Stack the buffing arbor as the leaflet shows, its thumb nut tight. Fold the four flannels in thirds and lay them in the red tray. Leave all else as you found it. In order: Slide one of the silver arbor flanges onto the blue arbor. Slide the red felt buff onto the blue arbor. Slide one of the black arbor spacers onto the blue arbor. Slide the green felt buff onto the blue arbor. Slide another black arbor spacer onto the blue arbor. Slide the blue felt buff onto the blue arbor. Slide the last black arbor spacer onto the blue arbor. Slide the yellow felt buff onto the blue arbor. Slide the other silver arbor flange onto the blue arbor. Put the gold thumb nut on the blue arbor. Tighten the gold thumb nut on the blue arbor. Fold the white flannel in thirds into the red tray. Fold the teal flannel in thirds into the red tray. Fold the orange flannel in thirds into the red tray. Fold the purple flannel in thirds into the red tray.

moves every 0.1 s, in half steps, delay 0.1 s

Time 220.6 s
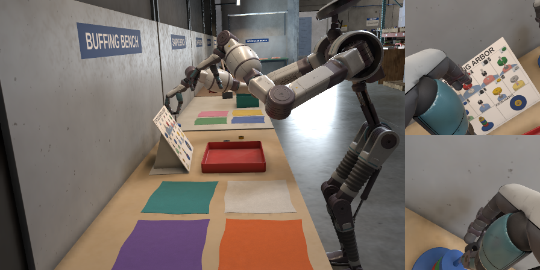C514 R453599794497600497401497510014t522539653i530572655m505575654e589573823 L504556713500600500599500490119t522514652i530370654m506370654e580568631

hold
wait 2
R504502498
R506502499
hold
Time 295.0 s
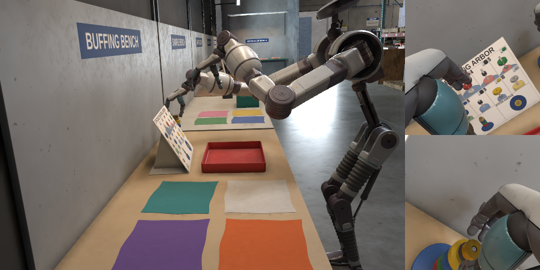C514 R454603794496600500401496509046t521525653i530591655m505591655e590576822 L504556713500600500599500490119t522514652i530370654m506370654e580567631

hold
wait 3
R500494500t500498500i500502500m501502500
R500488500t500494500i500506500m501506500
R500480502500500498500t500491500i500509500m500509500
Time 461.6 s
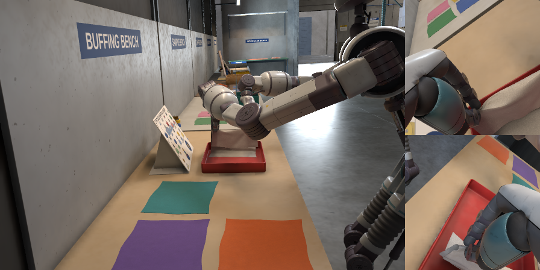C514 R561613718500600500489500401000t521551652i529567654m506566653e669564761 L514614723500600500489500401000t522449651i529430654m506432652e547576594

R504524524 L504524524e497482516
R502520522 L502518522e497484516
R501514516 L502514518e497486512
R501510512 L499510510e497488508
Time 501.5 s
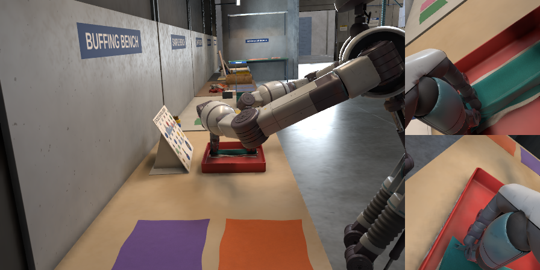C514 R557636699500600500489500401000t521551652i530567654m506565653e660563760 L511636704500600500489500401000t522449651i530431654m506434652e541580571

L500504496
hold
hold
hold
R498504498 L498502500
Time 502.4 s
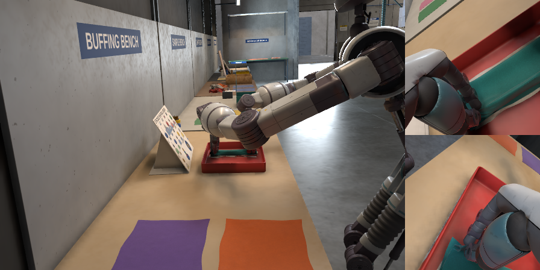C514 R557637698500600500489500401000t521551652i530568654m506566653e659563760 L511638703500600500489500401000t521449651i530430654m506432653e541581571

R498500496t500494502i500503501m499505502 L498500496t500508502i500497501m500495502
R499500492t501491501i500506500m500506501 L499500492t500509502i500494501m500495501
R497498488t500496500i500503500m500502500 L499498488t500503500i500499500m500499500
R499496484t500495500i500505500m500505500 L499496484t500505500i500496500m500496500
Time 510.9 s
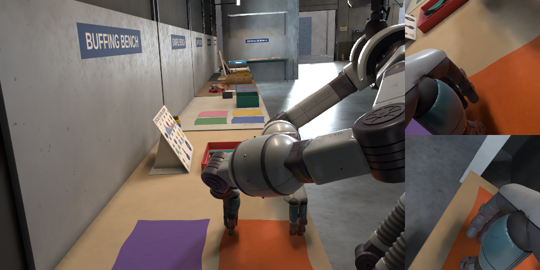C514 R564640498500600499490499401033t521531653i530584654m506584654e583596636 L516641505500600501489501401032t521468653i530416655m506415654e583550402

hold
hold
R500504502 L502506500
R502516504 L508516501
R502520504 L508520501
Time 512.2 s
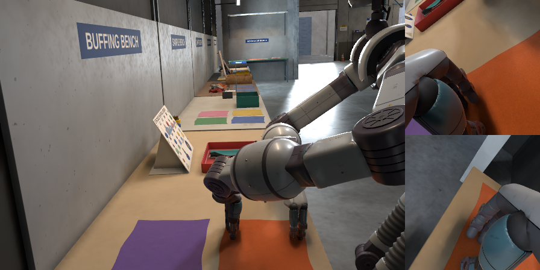C514 R564643498500600499490499401033t521531653i530584654m506584654e585598636 L517644505500600501489501401033t521469653i530416655m506415654e583551403

hold
hold
Ri500501500
Rt502500501i500501501 Li500498500
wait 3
R500508500i500502500
Rt503499500 L500506498
Lt502500501i500498501
R500506500t501502500i500499500 Lt501498500i500502500m500502500
Rt501506499i500496499m500499500 L500506500t501495499
R500508500t501511498i500493498m500497499 Lt501488497i500508498m500505499
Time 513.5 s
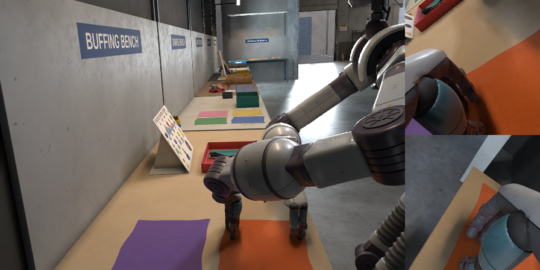C514 R564643498500600499490499401032t521532653i530584655m506584654e584598636 L517644505500600501489501401032t521468653i530416654m506416654e583551403

Rt501513497i500492498m500496499 Lt501484496i500509497m500505498
Rt501514496i500492498m500496499 L500506498t501486497i500508498m500505499
Rt501511497i500493499m500496499 L498504498498500500500i500505499m500503499
L498504498i500504500m500502500
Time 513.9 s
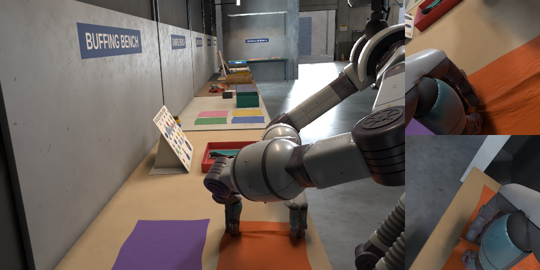C514 R564644498500600499490499401011t522546650i530575652m506580653e585598636 L517645505500600501489501401008t523452650i530425652m506422653e583551403

R500506502t501502500i500497500 L500506500t500500501i500502500
R500508502t500499501i500499500m500500501 Lt499504502i500499501m500501501
Rt500497502i500500501 Lt499506502i500497501
Rt500496502i500501501 L500508498t499506502i500497502
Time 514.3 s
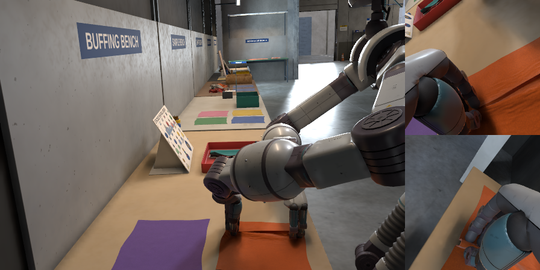C514 R564644498500600498490498401011t522545651i530574653m506578653e585599636 L517645505500600500489500401007t522453651i530427652m506425653e583552403

Rt500496502 Lt499505502i500497502m500499501
R500510500 Lt500505502
Rt500495502i500503501m500500501 L498508498t500506501i500495501m500498501
R498510500t500494502m500499501 Lt500506501i500496501
Rt500493502 L500508498t499506502i500496502
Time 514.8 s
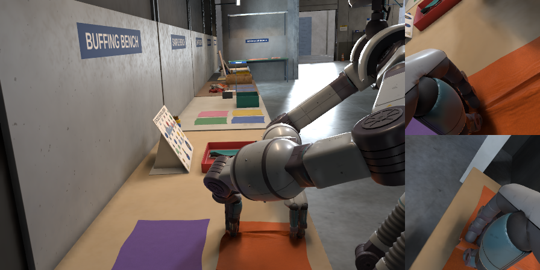C514 R564644498500600499490499401012t521544652i530575654m506578654e585598636 L517645505500600500489500401011t522456651i530426653m506424653e583552403

R498508502t500496501i500500501m500498500 L500506498t499503502i500499502m500501501
Rt500499500i500499500m500499500 Lt500498500i500499500m500500501
Rt501507498i500495498m500498499 Lt501490497i500504498m500504499
Rt501512497i500493498m500497499 Lt501488497i500506498m500505499
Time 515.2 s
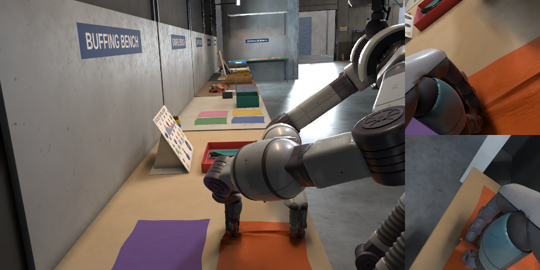C514 R564644498500600499490499401011t522544652i530574654m506576654e585598636 L517645505500600500489500401008t522455652i530427653m506425654e583551403

Rt501509498 Lt501492498i500505499m500503499
R500506500 Lt500497499i500502500
Rt500501500i500499500 Lt500500501i500500501
Rt500499500i500501500 Lt500503501i500499501m500499501
Rt499498501 Lt500504501i500498501
Rt499497501i500502501m500500501 Lm500500501
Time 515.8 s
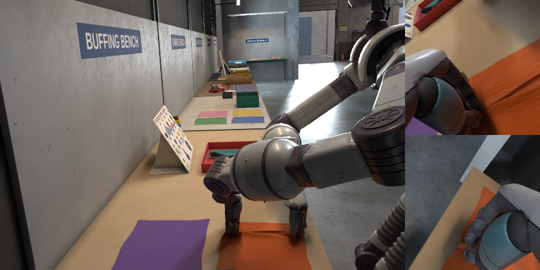C514 R564644498500600499490499401004t522549651i530571653m506574653e585598636 L517645505500600501489501401001t522451651i530430653m506428653e583551403

Rt499497501 Lt499503501m500500501
Rt499496501i500502501 Li500497501
Lt500502501m500499501
Lt500503501
Rt500501500i500499500 Lt500499500i500499500
Rt501506499i500496499m500498499 L500506498t500496499i500502500m500501500
R500506500t501511497i500493498m500496499 L500504498t500493498i500503499m500502499
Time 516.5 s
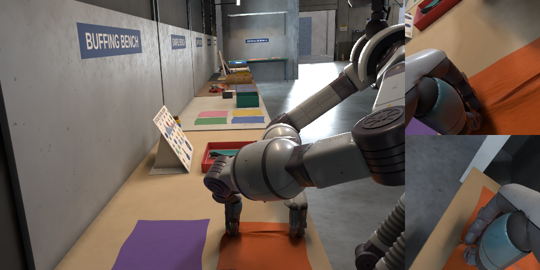C514 R564644498500600499490499401005t522547652i530572654m506574654e585598636 L517645505500600500489500401004t522453652i530429653m506428654e583551403

Li500504499
Rt501511496i500493497m501495498 Lt501491497i500506498m500503499
Rt500512496i500492497 L498504500t501489497i500507498m500504499
hold
Lt501489496i500508498
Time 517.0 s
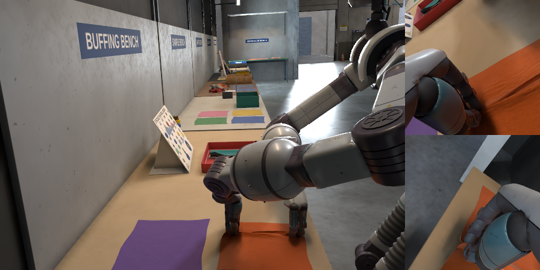C514 R564644498500600499490499401000t523551652i530570653m506573654e585598636 L517645505500600500489500401000t522449652i530431654m506430653e583551403

Lt501488495m500504498
Lt501488496
Li499508497
Lm500504499
hold
Li500509497
Lt502487496m501505499
R500504500 L500504498t502487495m501505498
hold
R498502500 L502502498i499510497m500505498
R498500500 L502500498t501487495
L500498498
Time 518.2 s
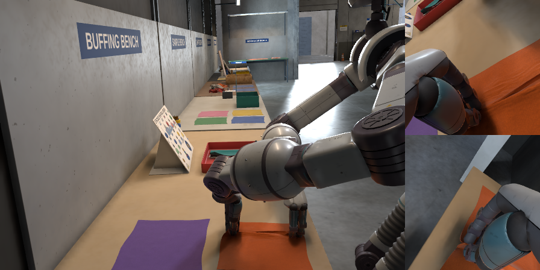C514 R564644498500600499490499401000t523551652i530570653m506573654e585598636 L518644505500600500489500401000t522446651i530434654m506433653e583551403

R500498500 L500496500
R500494500 L500496502
R500492500 L500494500
R500492500 L500492500
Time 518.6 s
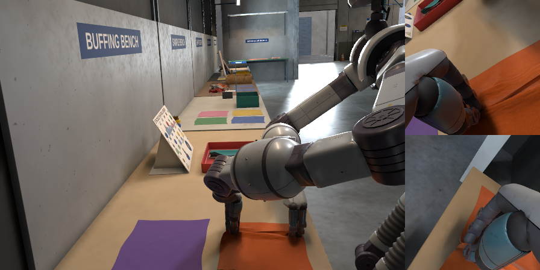C514 R563643498500600499490499401000t523551652i530570653m506573654e584598636 L517644505500600500489500401000t522446651i529433654m506433653e583551403

R500492500m500495499 L500492500
R500490500 L500490500
R500488500 L500488500
R500486500t500512496i499491497m500495498 L500486500
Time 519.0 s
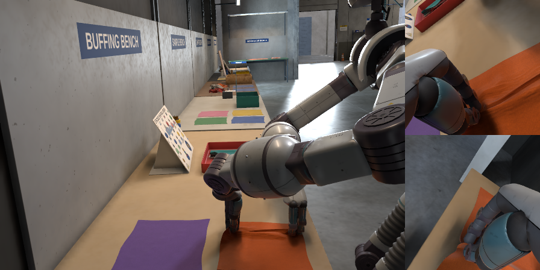C514 R563641498500600499490499401000t523551652i530570653m506572654e584597636 L517642505500600500489500401000t521446651i529433654m506434653e583550402

R500484500 L500486500
R500488500 L500488500
R500494500 L500494500
hold
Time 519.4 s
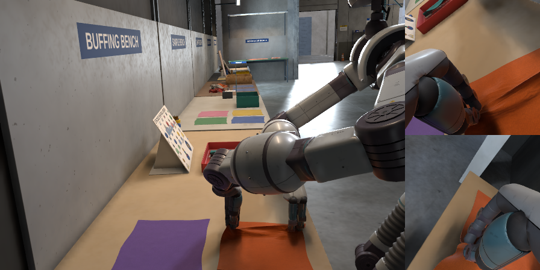C514 R563638498500600499490499401000t523551652i530570654m505572654e583596636 L518639505500600500489500401000t521446651i529433654m506434653e584549402

Rm501495498
hold
R500498500 L500498500
R500492498 L500492498
R500484496 L498484496
R501478494 L499478492
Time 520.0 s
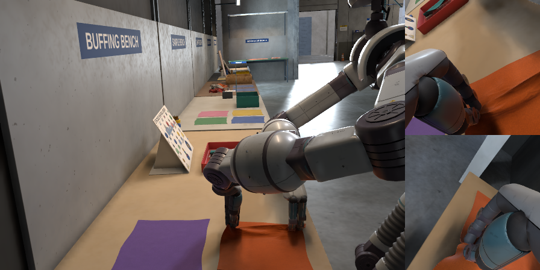C514 R563637498500600499490499401000t523551652i530570654m506572654e582596636 L517638505500600500489500401000t521446651i529433654m506434653e584548401

R499472492 L499472490
R499466490 L501468490
R499462490 L499464490
R499462490 L499462490
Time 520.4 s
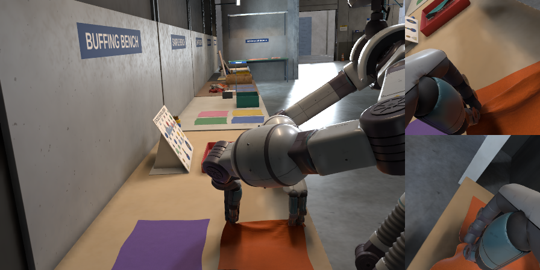C514 R563631496500600499490499401000t523551652i530570654m506572654e580593634 L517632503500600500489500401000t521446651i529433654m506434653e585544400

R499462492 L499462488
R499462492 L501464490
R499462492 L499464492
R499462492 L499462492
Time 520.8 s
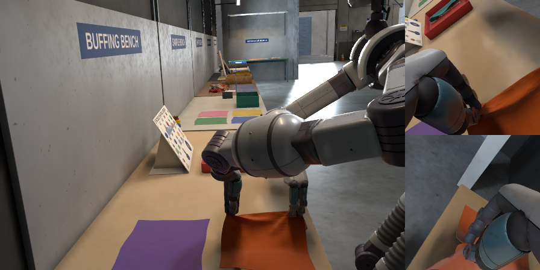C514 R563623495500600499490499401000t523551652i530570654m506572654e577590631 L517624500500600500489500401000t521446651i529433654m506434653e587540398

R499462492 L499462492
R499462494 L499462492
R499462494 L499462494
R496462496e483474492 L499462494
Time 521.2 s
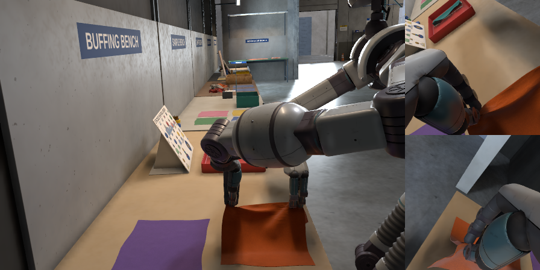C514 R563616493500600499490499401000t523551652i530570654m506572654e575587630 L517617499500600500489500401000t521446651i529433654m506434653e588538397

R498460496 L499462494
R500462496 L499462494
R500462496 L500462496
R498460496 L500462496
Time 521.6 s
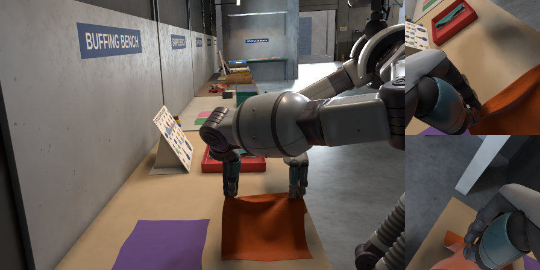C514 R563608492500600499490499401000t523551652i530570654m506572654e572582628 L517609498500600500489500401000t521446651i529433654m506434653e590535396

R498460498e482466494 L498462496
R498462498e474444504 L498462498
R498462500502502500500e473440506 L498460500
R498462502e482456502 L498462500
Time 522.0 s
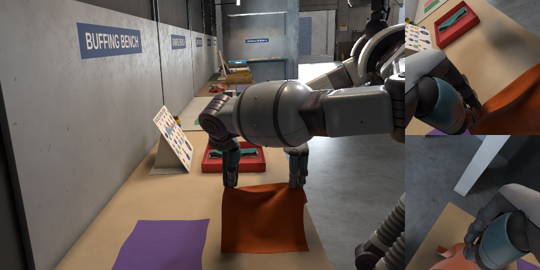C514 R562600492500600499490499401000t523551652i530570654m506572654e568575628 L516601497500600500489500401000t521446651i529433654m506434653e591532396

R498462504e490474501 L500462502
R497462508e492480505 L499464508
R497464514e493480509 L497464514
R496466520 L496466518
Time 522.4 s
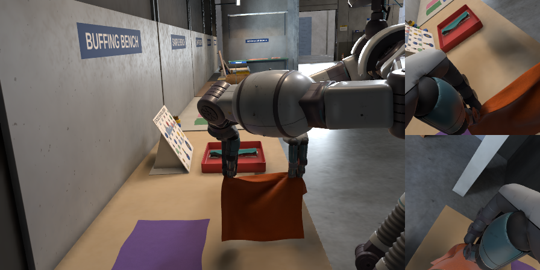C514 R562591493500600500489500401000t523551652i530570654m506572654e565567629 L516592498500600500489500401000t521446651i529433654m506434653e590531396

R498470524 L496468522
R498474528 L498474528
R495478532 L497476532
R495482534 L497482536
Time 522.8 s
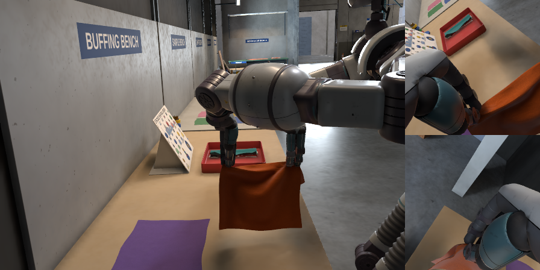C514 R562585498500600500489500401000t523551652i530570654m506572654e565564633 L516586503500600500489500401000t521446651i529433654m506434653e587534398

R497486536 L495486536
R497490538 L495490538e473514516
R497494538 L497492538e472514518
R497496538 L497494538
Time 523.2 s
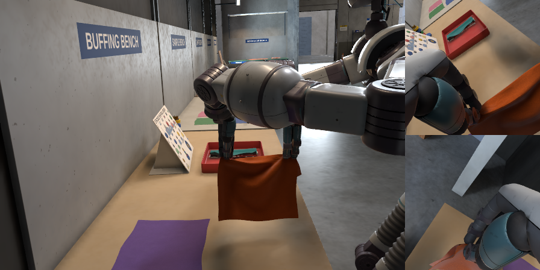C514 R561582506500600500489500401000t523551652i530570654m506572654e566563640 L515583510500600500489500401000t521446651i529433654m506434653e581538402

R497494538 L497496538
R497496540 L497496538
R495494538 L497494538
R495494538 L497494540
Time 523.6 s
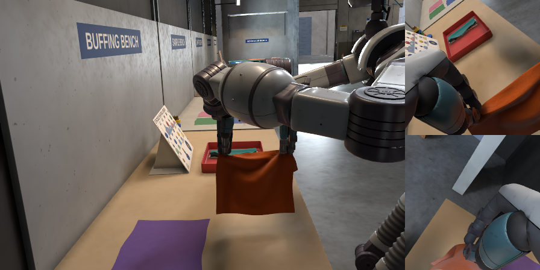C514 R560581514500600500489500401000t523551652i530570654m506572654e569563648 L514582518500600500489500401000t521446651i529433654m506434653e575543406

R497496536 L497496538
R497496534 L497496532
R498496526 L498496526
R498496518 L498496518
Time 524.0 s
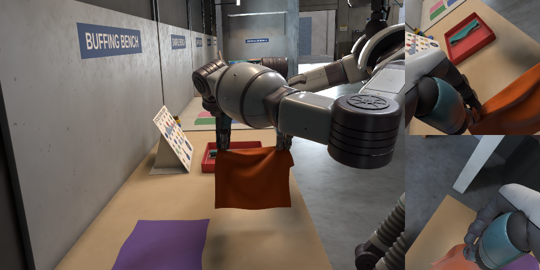C514 R559580520500600500489500401000t523551652i530570654m506572654e571563653 L514581525500600500489500401000t521446651i529433654m506434653e571545409

R499498510 L499498512
R500500504
hold
hold
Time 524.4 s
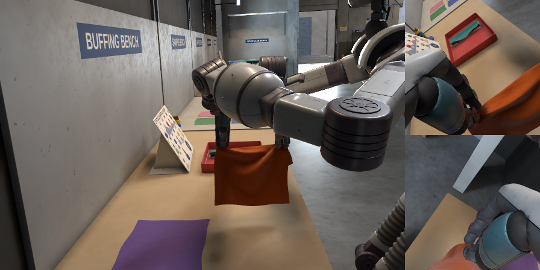C514 R559580523500600500489500401000t523551652i530570654m506572654e572563655 L513581528500600500489500401000t521446651i529433654m506434653e569547411

hold
hold
hold
hold
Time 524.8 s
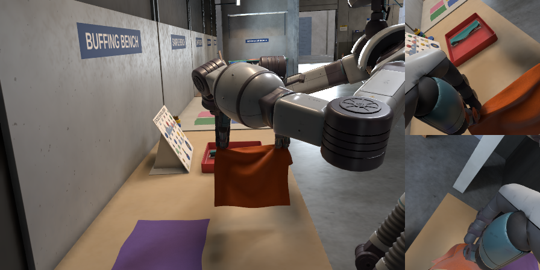C514 R559580523500600500489500401000t523551652i530570654m506572654e572563655 L513580527500600500489500401000t521446651i529433654m506434653e569547411

hold
hold
hold
hold
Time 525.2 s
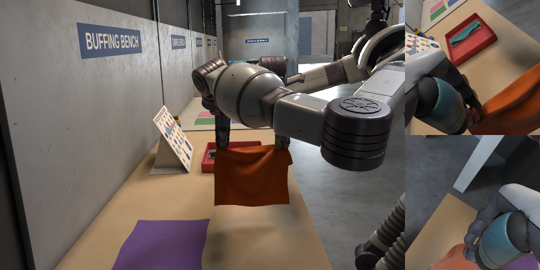C514 R559580523500600500489500401000t523551652i530570654m506572654e572563655 L513581527500600500489500401000t521446651i529433654m506434653e569547411

hold
hold
R499500510 L499500510
R498500522 L496500522
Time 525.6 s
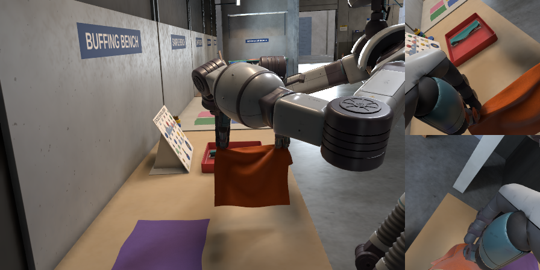C514 R559580523500600500489500401000t523551652i530570654m506572654e572563655 L513581527500600500489500401000t521446651i529433654m506434653e569547411

R495500538 L495500538
R492500549 L494500552
R491500561 L493500562
R492500568 L490500567e454518548
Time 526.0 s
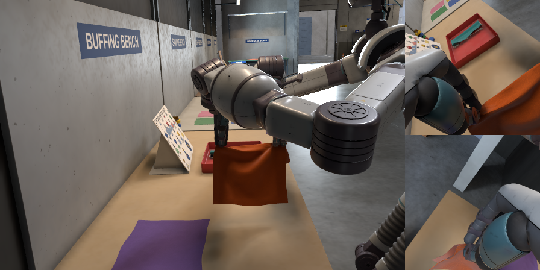C514 R558580530500600500489500401000t523551652i530570654m506572654e576563661 L512580534500600500489500401000t521446651i529433654m506434653e564550416

R492498572 L490498571
R490500571 L492500572
R490500571 L492500572
R490500569e540492554 L492500570
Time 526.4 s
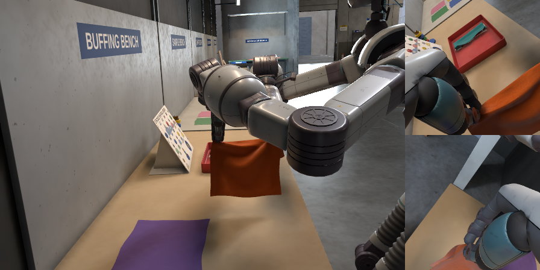C514 R556579544499600499489499401000t523551652i530570654m506572654e584564673 L510580549500600500489500401000t521446651i529433654m506434653e554554427

R490500569e542490554 L490498569
R490500569500500498500 L490500569
R492500570 L492500572
R492500572 L492500572
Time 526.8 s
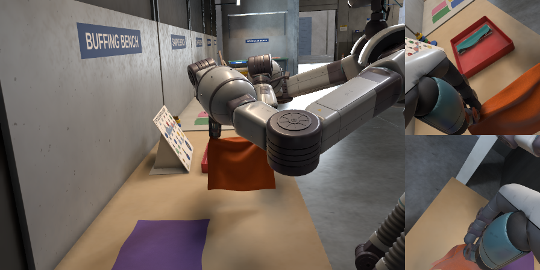C514 R555579558500600499489499401000t523551652i530570654m506572654e593562684 L508580563500600500489500401000t521446651i529433654m506434653e546558439

R490500571 L490498571
R490500569 L490498569e469504560
R490500569 L492500570e469500560
R492500570 L492500570e473500562
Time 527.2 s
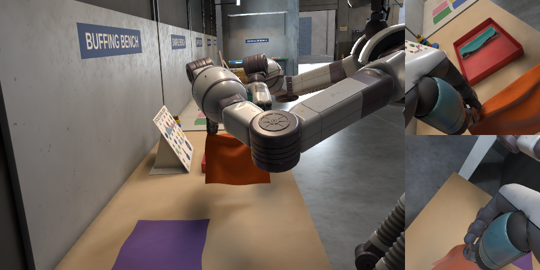C514 R553579573500600499489499401000t523551652i530570654m506572654e602562693 L507580578500600500489500401000t521446651i529433654m506434653e539560453

R492500572 L490500571e474502564
R490498571 L490498571
R490502571 L492502570
R490500569 L492498570
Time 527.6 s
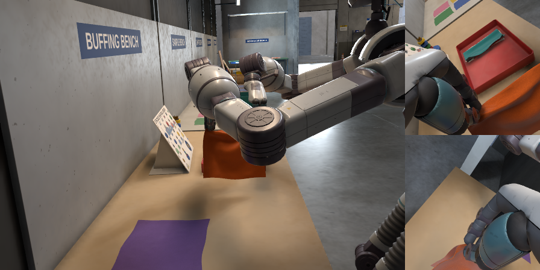C514 R551579590500600499489499401000t523551652i530570654m506572654e615560703 L505580594500600500489500401000t521446651i529433654m506434653e532560469

R492500570 L492500570
R494500570 L494500570
R498500570e542486528 L496500570
R500500570e544484528 L498498572e485492563
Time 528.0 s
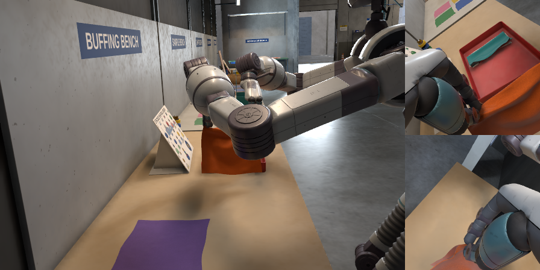C514 R549579603500600499489499401000t523551652i530570654m506572654e621560707 L503580607500600500489500401000t521446651i529433654m506434653e529560480

R502500572e544486524 L502500570
R504500571e546488522 L506498571
R506502571 L508500571
R506500571 L508502571
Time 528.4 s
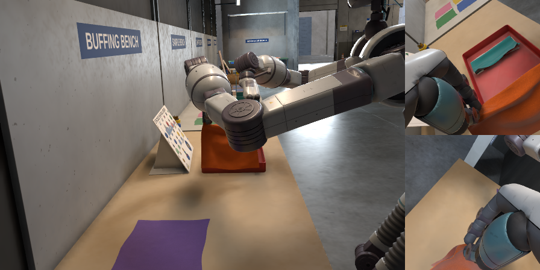C514 R550579619500600499489499401000t523551652i530570654m506572654e634556713 L504580624500600500489500401000t521446651i529433654m506434653e526558497

R508500571 L508502571
R508500571 L506500571
R508502571 L506500571
R506500571 L508500569
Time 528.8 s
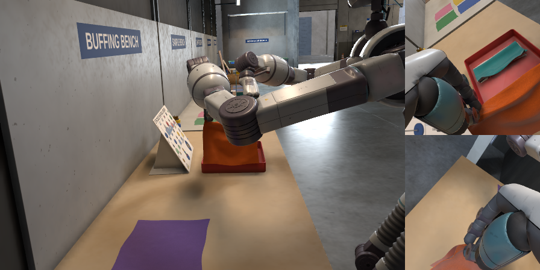C514 R551579634500600499489499401000t523551652i530570654m506572654e643555717 L505580638500600500489500401000t521446651i529433654m506434653e526558511

R508502571e537482513 L508500569
R508502569 L508500571
R508500569 L508502571e505484565
R508502571502500498500 L508502571
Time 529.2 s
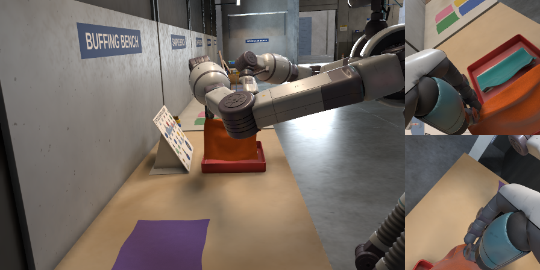C514 R553579648500600499489499401000t523551652i530570654m506572654e651552720 L507580653500600500489500401000t521446651i529433654m506434653e527556524

R508500571 L506498571
R506500571 L508500571
R506500571500500500500 L508502569
R508504569 L508504569
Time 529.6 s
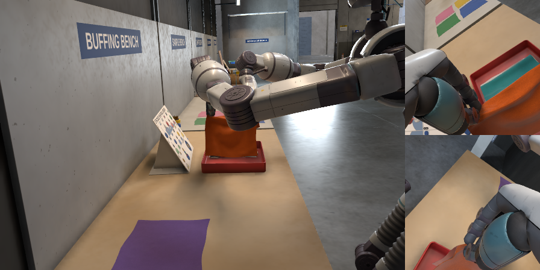C514 R554580663500600500489500401000t523551652i530570654m506572654e657550721 L509581668501600500489500401000t521446651i529433654m506434653e530553539

R508516567e526488506 L506514567
R507528559 L505526561
R505540541 L503540540
R502546522 L502546522
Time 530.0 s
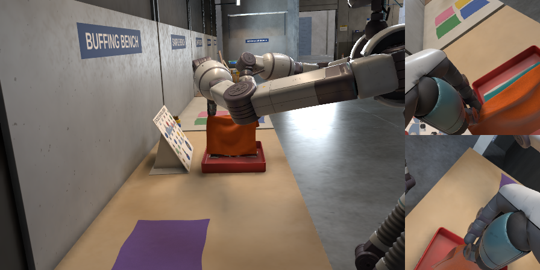C514 R556584677500600499489499401000t523551652i530570654m506572654e662549722 L510585681500600500489500401000t521446651i529433654m506434653e534553550

R499540506 L499540506e504514500
R500528500 L500528500
R500514498 L498514498
hold
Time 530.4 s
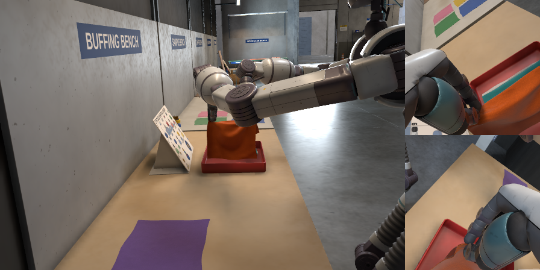C514 R556591678500600500489500401000t523551652i530570654m506572654e663551722 L510592683500600500489500401000t521446651i529433654m506434653e535556551

L500500500
hold
hold
hold
